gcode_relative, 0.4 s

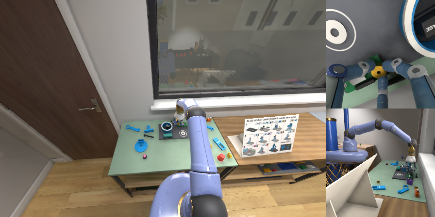R 674 -44 842, 1 1 -100, 88 47 2, 18, tips 0 -18 145, 12 5 145, -14 13 145. Base. Camera 24 145 1623, 74 -6 -66, -8 -100 0

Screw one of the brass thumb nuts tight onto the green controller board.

G91 G1 X-1.0 Y-2.2 Z-0.4 A0.0 B0.0 C9.6 S21.2
M100 (thumb) 0.0 -12.1 5.1
M100 (index) 20.2 2.4 8.9
M100 (middle) -11.8 19.8 10.6
